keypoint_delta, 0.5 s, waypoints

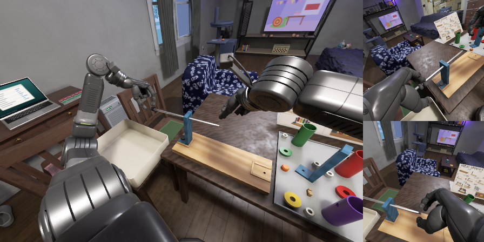R 127 276 351, -41 88 25, 56 2 83, 22, tips 16 28 124, 24 64 125, 6 65 124, -10 40 65, -21 39 59. L -165 306 477, 24 94 -25, -71 0 -70, 26, tips 15 -26 124, 24 -67 126, 6 -67 126, -10 -41 66, -21 -39 60. Base. Head 46 37. Camera 581, -4 65 76, 100 7 0

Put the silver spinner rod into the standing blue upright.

R494573546471481507472480518t500498501i500502501m500501501r500500501l500500500 L500500500497500497504500504t500500500i500500500m500500500r500500499l500500500 B500500500 E500500
